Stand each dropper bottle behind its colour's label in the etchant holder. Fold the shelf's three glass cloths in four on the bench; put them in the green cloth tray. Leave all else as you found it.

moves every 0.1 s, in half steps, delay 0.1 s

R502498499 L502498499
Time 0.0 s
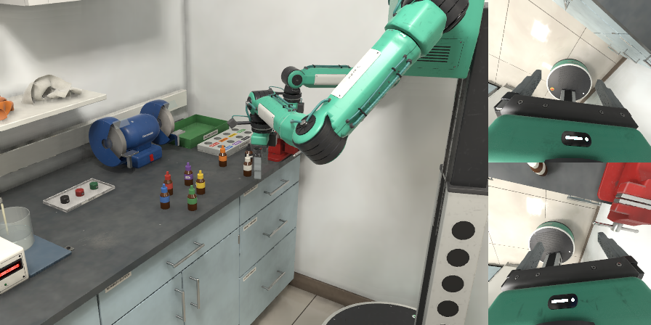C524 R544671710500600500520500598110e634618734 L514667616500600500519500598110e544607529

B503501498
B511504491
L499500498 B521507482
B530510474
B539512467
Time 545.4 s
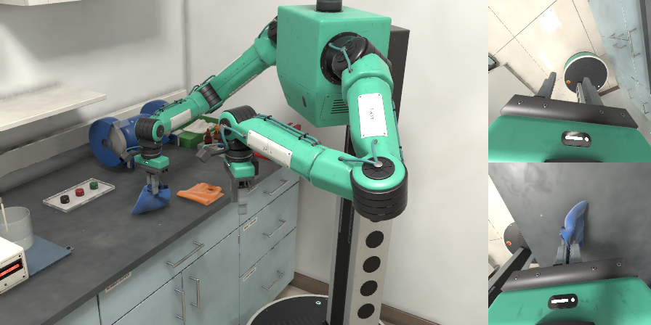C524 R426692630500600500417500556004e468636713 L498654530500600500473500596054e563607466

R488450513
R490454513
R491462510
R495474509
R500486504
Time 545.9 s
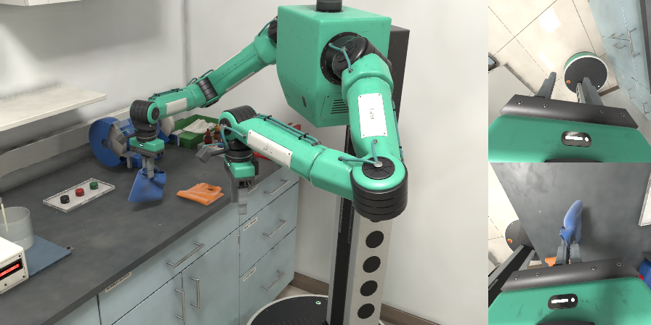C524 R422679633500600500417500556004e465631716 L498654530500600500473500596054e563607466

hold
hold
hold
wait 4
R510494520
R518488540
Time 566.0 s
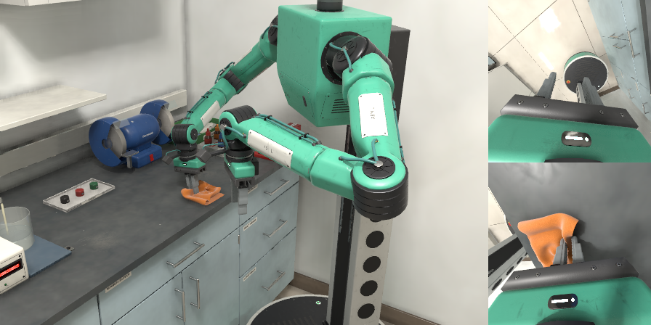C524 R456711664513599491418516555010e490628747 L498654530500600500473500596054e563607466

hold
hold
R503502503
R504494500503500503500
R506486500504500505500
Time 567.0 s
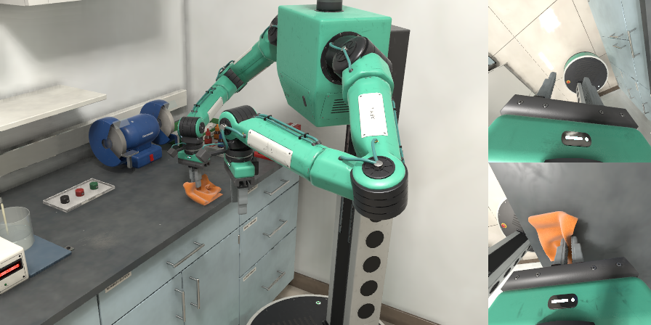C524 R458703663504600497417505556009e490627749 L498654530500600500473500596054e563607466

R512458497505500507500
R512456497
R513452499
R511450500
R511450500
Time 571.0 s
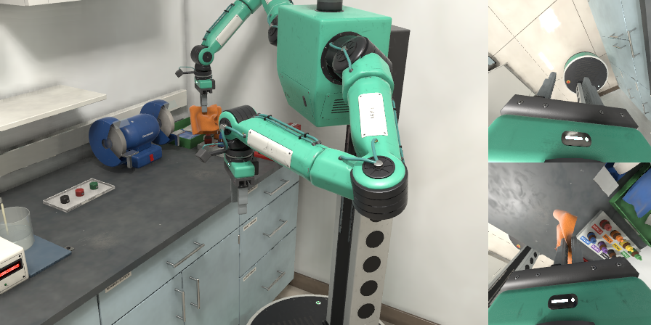C524 R460658741500600498474502596008e521541773 L498654530500600500473500596054e563607466

R502496575500522500500
R502498575498522501500
R502498575498522501500
R502496575499522498500
R502496575499522498500
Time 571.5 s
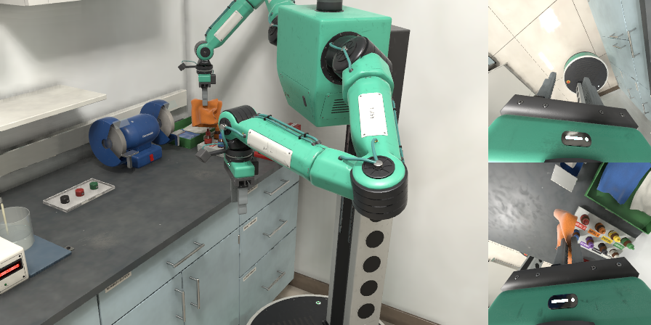C524 R460657762500600496495504600008e526537772 L497654530500600500473500596054e563607466

R500498575500520500500
R496498572500520500500
R491498570500522500500
R484498567498524501500
R479498560498522501500
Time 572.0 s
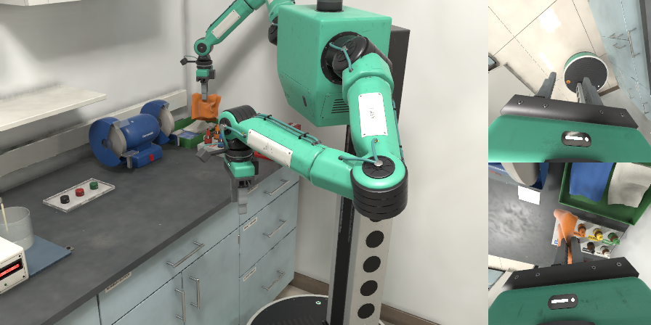C524 R458657783499600495515505599008e527539773 L497654530500600500473500596054e563607466

R475500555498522501500
R469500553497524503500
R466500550497524503500
R463500549496524501500
R461500548496524501500
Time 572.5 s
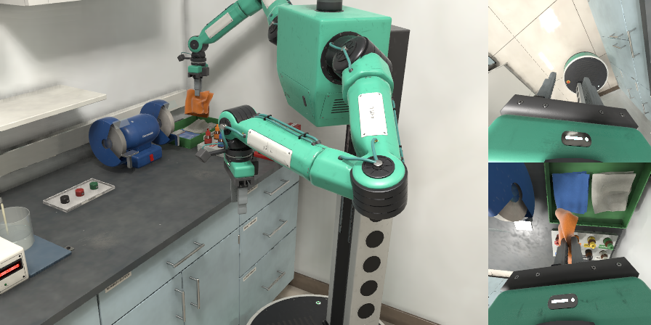C524 R449658798497600491537509593008e523548775 L497654530500600500473500596054e563607466

R458502545499522503500
R464508538499520503500
R471516529496518501500
R476524520499512503500
R480530510499506503500
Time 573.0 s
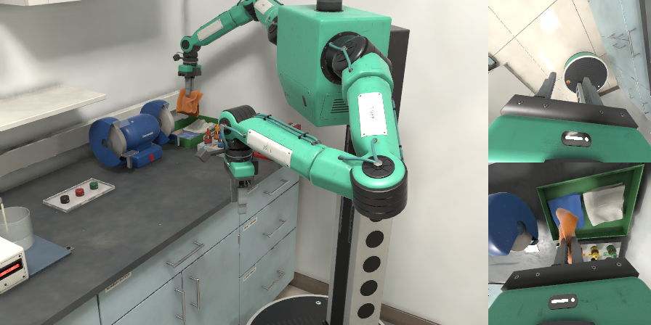C524 R438661809494599489553513584008e515560776 L497654530500600500473500596054e563607466

R484532504499504503500
R486534503499504503500
R490528502499502503500
R494518500
R500506500
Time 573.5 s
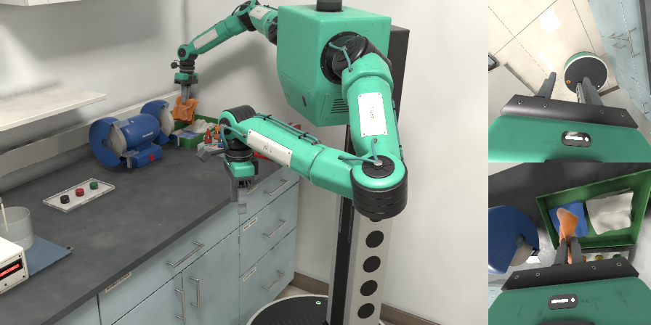C524 R434670810491599487555515582008e509570775 L497654530500600500473500596054e563607466

hold
R504496499500502500500
hold
hold
hold
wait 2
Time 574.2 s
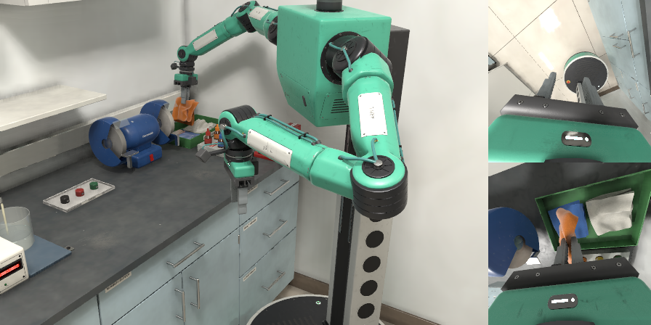C524 R434671810491599487556515582008e508571775 L497654530500600500473500596054e563607466

R502504499
R502514499
R503524501
R503530501
R504534500
R505532502
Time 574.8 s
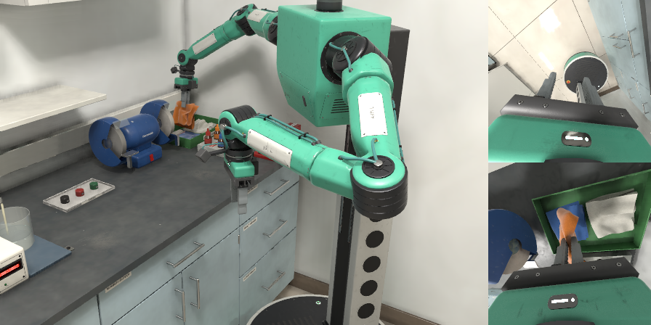C524 R434676811491599487556515582008e506575774 L497654530500600500473500596054e563607466

R506530504
R507528506
R510526509
R512522515502500499500
R512522515
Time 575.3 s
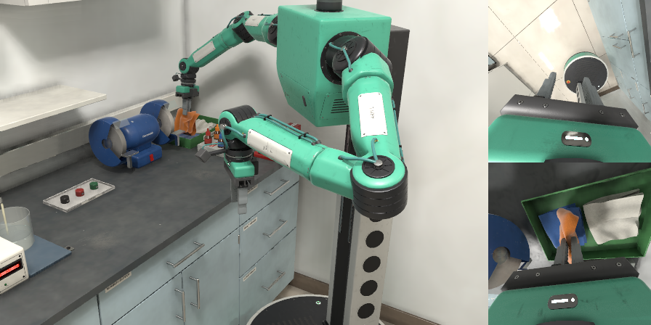C524 R435685813491599487556515582008e504581773 L497654530500600500473500596054e563607466

R512520515502500499500
R512520515504500499500
R513520516
R515520516
R514522514502500499500
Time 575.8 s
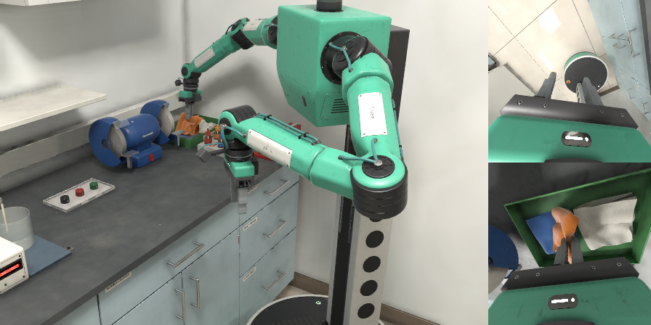C524 R438692817493599489556513582008e501588771 L497654530500600500473500596054e563607466

R512520515506500498500
R511518513505502496500
R511518513505502496500
R509520512
R510518513504500499500
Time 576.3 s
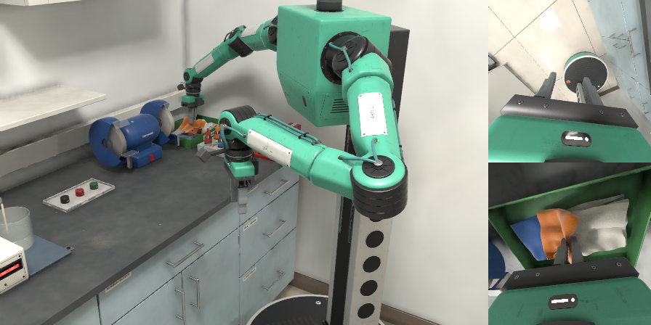C524 R441698821495600492556509582008e499595769 L497654530500600500473500596054e563607466

R511518513506500498500
R510514509
R507508506504500499500
R505502502
hold
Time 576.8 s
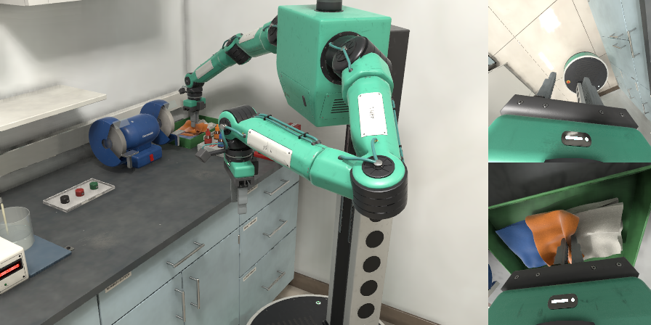C524 R442703825497600495556505583008e497602766 L497654530500600500473500596054e563607466

hold
hold
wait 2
R503496497
hold
hold
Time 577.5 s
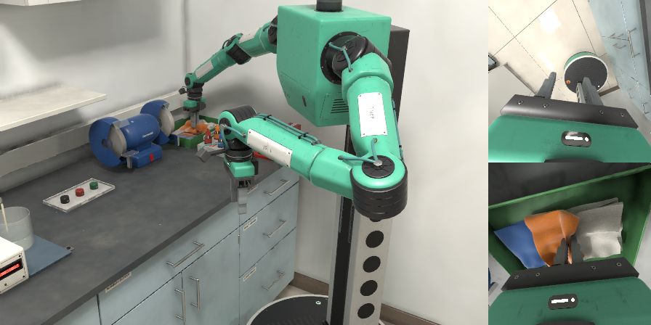C524 R443703825497600496556505583008e497601766 L497654530500600500473500596054e563607466

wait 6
R505496502502500499509
R507496506503500497521
R509496507503500497500
R510498509504500499513
R511496511506500498500
